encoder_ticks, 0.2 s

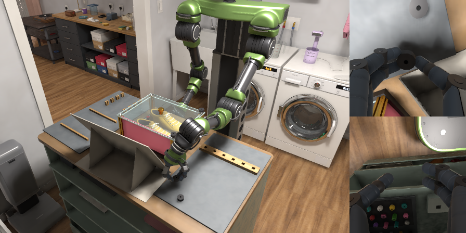R joints -4 -34 95 -43 -71 -68, 186 -284 548, 0 0 -100, 0 100 0, 42, tips 0 -30 145, 12 29 147, -12 29 147. L joints 0 47 62 20 -76 150, 774 189 925, -2 1 -100, 86 -51 -2, 18, tips 0 17 144, 12 -18 146, -12 -17 146. Torso joints 558. Base. Camera 1413 647 1748, -68 -49 -55, -59 81 0
1999,1661,3134,1561,1241,1279,42,0,-30,145,12,29,147,-12,29,147,2051,2585,2757,2270,1185,3756,18,0,17,144,12,-18,146,-12,-17,146,558,0,0,2048

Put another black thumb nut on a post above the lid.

2000,1661,3134,1561,1242,1278,42,0,-29,146,12,29,147,-12,29,147,2037,2556,2926,2284,1045,3775,3,0,9,141,12,-11,144,-12,-10,145,558,0,0,2048
